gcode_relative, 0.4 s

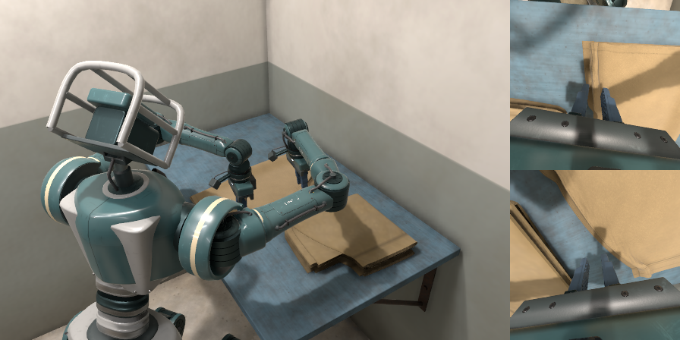R 571 -204 80, 10 -7 -99, 66 75 1, 23. L 362 -88 82, -2 2 -100, 68 73 0, 23. Base. Camera -509 -642 917, 72 41 -56, 46 -88 -5

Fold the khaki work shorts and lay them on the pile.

T1 G91 G1 X-3.3 Y2.5 Z3.8 A5.9 B6.9 C-10.2 S30.1
T2 G91 G1 X29.5 Y26.9 Z5.1 A1.1 B1.6 C-11.1 S30.0
